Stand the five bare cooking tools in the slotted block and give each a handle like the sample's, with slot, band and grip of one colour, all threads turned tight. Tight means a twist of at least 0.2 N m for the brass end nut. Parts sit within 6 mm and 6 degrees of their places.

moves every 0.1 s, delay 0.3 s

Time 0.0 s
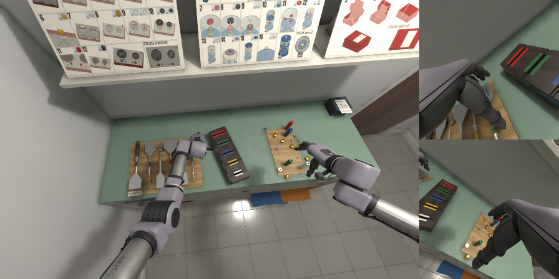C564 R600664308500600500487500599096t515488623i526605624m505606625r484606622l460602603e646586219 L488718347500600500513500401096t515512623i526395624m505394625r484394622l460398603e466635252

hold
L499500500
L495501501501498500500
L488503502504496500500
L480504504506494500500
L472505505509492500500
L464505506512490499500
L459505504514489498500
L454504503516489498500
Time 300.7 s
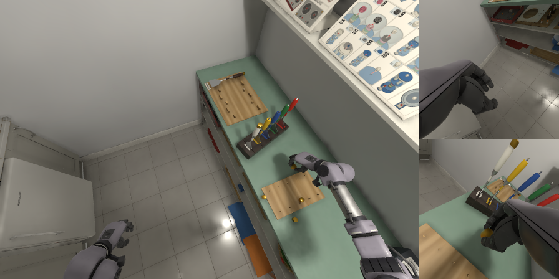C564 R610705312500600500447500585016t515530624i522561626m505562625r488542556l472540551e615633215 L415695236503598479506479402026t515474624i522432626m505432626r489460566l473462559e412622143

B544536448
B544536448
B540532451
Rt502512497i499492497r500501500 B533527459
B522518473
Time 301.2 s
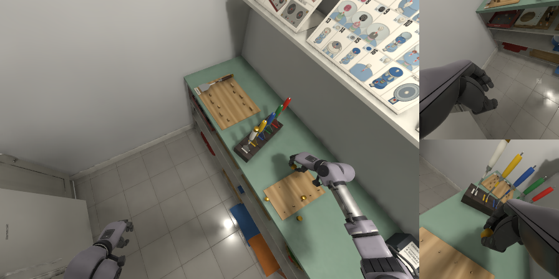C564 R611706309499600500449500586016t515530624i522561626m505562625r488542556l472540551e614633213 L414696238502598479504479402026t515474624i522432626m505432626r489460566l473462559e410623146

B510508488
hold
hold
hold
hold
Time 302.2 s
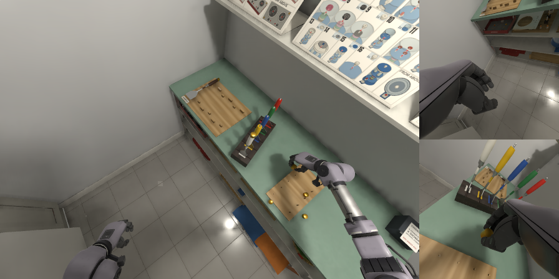C565 R608703312500600500446500584016t515529624i522560626m505562625r488543556l472540551e614631216 L414693234503598479507479403026t515474624i522432626m505432626r489460566l473462559e412620142

R473457528499492501500
R471455529499491501500
R471455529500491501500
R470456530500490501500
R468459530500489500500
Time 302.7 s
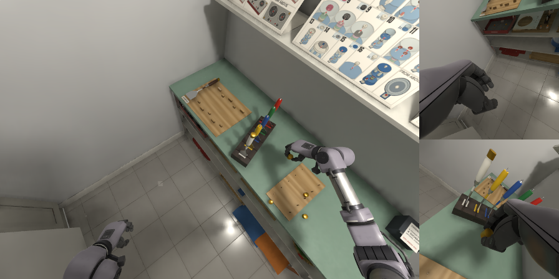C565 R598686322499600499437500578016t515529624i522560625m505562625r488543556l472540551e612631223 L414693234503598479507479403026t515474624i522432626m505432626r489460566l473462559e412620142

R465463530500488500500
R460467532500485500500
R457471533500483499500
R457476531500483499500
R460480527500485499500
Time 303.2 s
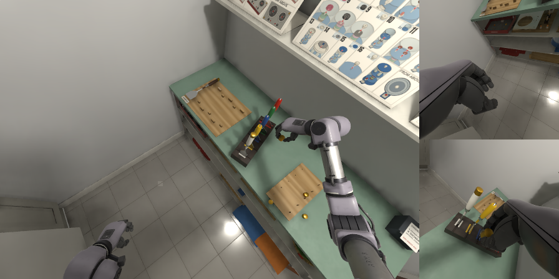C565 R581665338498600499423499564016t515529624i522560625m505562625r488543556l472540551e600633243 L414693234503598479507479403026t515474624i522432626m505432626r489460566l473462559e412620142

R470485521501488499500
R481490513501492500500
R492496505
hold
hold
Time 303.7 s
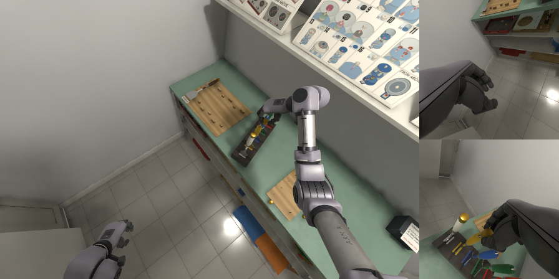C565 R561655352500600500409500541016t515529624i522560625m505562625r488543556l472540551e578629267 L414693235503598479507479402026t515474624i522432626m505432626r489460566l473462559e413620142

hold
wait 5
R500501501
R500504501
R499507500
R499510499
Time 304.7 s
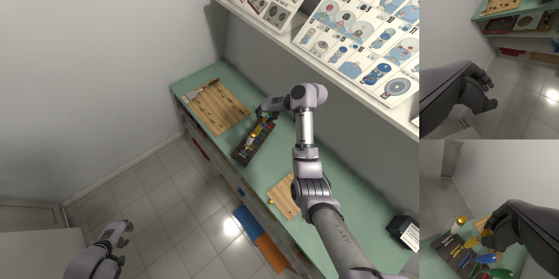C565 R560654352500600500408500539016t515529624i522560625m505562625r488543556l472540551e576627269 L414693234503598479507479403026t515474624i522432626m505432626r489460566l473462559e412620142

R500512500
R500512500
R500509500
R500507500
R500505500
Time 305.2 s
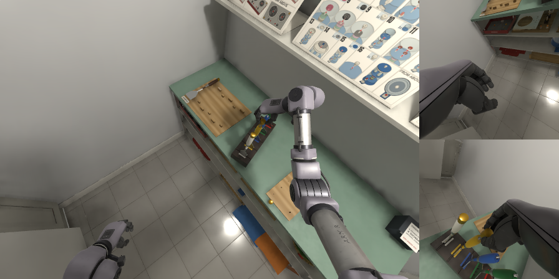C565 R560658353500600500408500539016t515529624i522560625m505562625r488543556l472540551e575628268 L414693234503598479507479403026t515474624i522432626m505432626r489460566l473462559e412620142

R500504500
R500504500
R500504501
hold
R500501500
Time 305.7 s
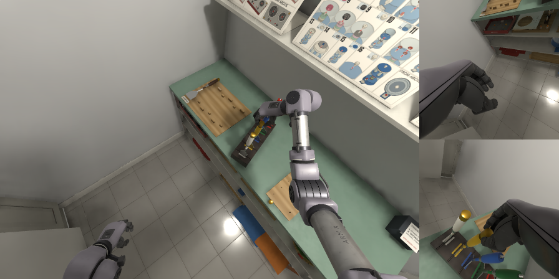C565 R560662352500600500408500539016t515529624i522560625m505562625r488543556l472540551e575629268 L414693234503598479507479403026t515474624i522432626m505432626r489460566l473462559e412620142

R500500500499500500500
hold
hold
hold
R500500500
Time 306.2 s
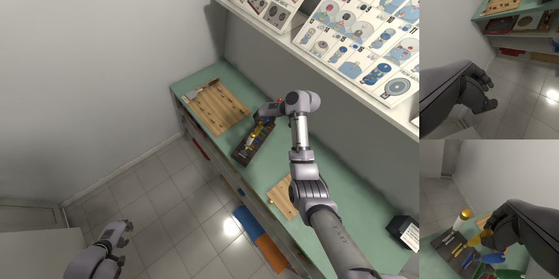C565 R560663353500600499408500539016t515529624i522560625m505562625r488543556l472540551e574629268 L414693234503598479507479403026t515474624i522432626m505432626r489460566l473462559e412620142

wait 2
R500501500
R500502500501500501500
R500503499
R501502499
hold
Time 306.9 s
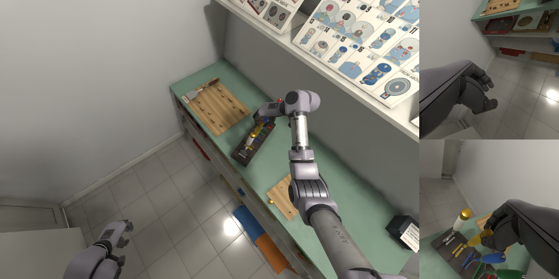C565 R560664353499600499408500539016t515529624i522560625m505562625r488543556l472540551e574629268 L414693234503598479507479403026t515474624i522432626m505432626r489460566l473462559e412620142

R500501500
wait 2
R500501500500512500500t502515496i499492497m500494498
R500501500500526500500i499491497
R499501500500539500500
R499501500500548500500
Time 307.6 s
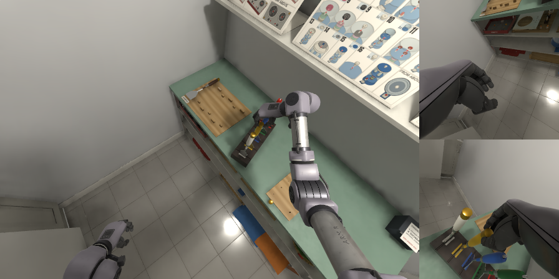C565 R560664353499600500409499541016t515529624i522560625m505562625r488543556l472540551e575629267 L414693235503598479507479403026t515474624i522432626m505432626r489460566l473462559e412620142

R499501500500553500500
R499501500500556500500
R500501501501555500500
R500501501501554499500
R500501500500554499500
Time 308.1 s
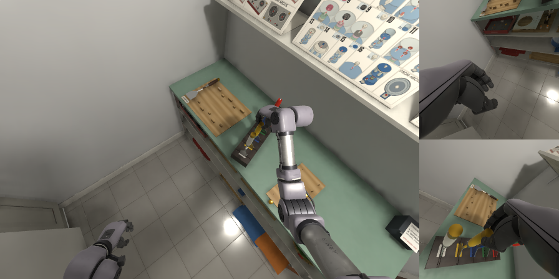C565 R560664353499600500465500594016t515530624i522560625m505562625r488543556l472540551e567639255 L414693234503598479507479403026t515474624i522432626m505432626r489460566l473462559e412620142

R499501500500554499500
R500501500500555499500
R500501501500554499500
R500501501499554499500
R500501500499555499500
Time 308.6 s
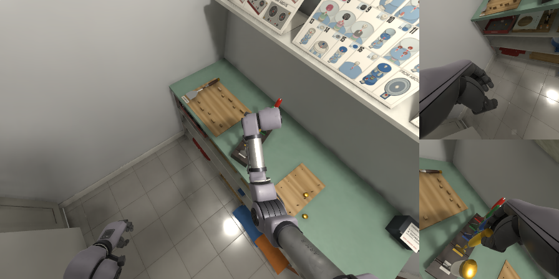C565 R560664353499600502559499581016t515530624i522560625m505562625r488543556l472540551e546640254 L414693234503598479507479403026t515474624i522432626m505432626r489460566l473462559e412620142

R501501500500555499500
R500501500500553500500
R500501499499545500500
R501501498499534500500
R501501498499519500500
